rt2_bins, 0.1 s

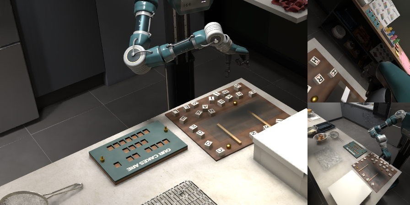R 397 89 193, 21 7 -98, -32 95 0, 72, tips 15 -12 123, 15 106 124, 6 44 74, -10 40 67, -21 39 60. Base. Camera 1990 -693 1268, -80 21 -57, 30 95 -7

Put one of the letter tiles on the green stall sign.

0 120 126 129 125 137 133 65 128 128 128 128 128 128 128 128 128 128 128 128 128 128 128 128 128 128
